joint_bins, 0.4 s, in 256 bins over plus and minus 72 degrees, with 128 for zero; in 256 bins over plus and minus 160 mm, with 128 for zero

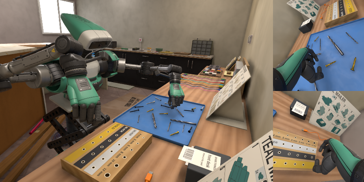R joints 140 77 -100 99 84 -92 40, 522 -413 175, -19 7 -98, 92 -34 -21, 17, tips 17 24 107, 18 67 108, 6 43 74, -10 40 66, -21 39 60. L joints 97 41 -73 83 96 -67 -17, 621 102 48, -7 -2 -100, -54 84 3, 10, tips 17 -29 107, 18 -64 107, 6 -43 74, -10 -40 67, -22 -39 60. Torso joints 135. Base. Camera 862 -737 426, -46 83 -32, 87 49 4

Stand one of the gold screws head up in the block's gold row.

128 128 128 128 128 128 128 32 128 130 127 128 126 127 128 128 128 128 128 128 128 128 128 127 127 128 127 129 129 125 21 128 127 128 127 126 129 128 128 129 128 128 128 128 128 129 128 128 128 128
